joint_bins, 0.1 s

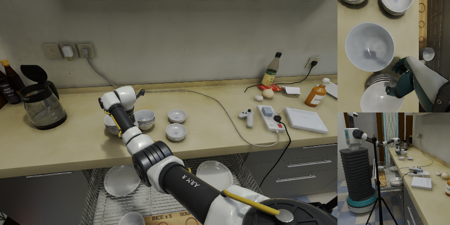R joints 57 2 47 4 -95 161, 675 -259 923, 67 22 -71, -67 -21 -71, 52, tips 15 13 124, 21 80 125, 4 80 125, -12 81 121, -27 83 109. Torso joints 373. Base. Head -38 37. Camera 73 -57 1487, 62 -49 -62, -61 -79 1

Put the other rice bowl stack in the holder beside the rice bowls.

130 128 122 128 132 128 139 128 128 128 128 128 128 128 128 128 128 128 128 128 128 128 128 128 128 128 128 128
